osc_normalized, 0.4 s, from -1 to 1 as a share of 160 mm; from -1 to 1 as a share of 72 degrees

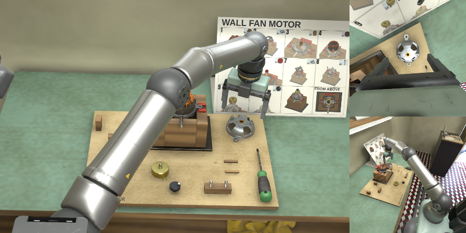R 604 -423 96, 0 0 -100, -35 -94 0, 106. Base. Camera -701 -164 1191, 76 -3 -65, -1 -100 4

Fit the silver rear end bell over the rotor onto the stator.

[-0.016, 0.004, -0.158, 0.000, 0.000, 0.007, -0.94, 0.000, 0.000, 0.000]
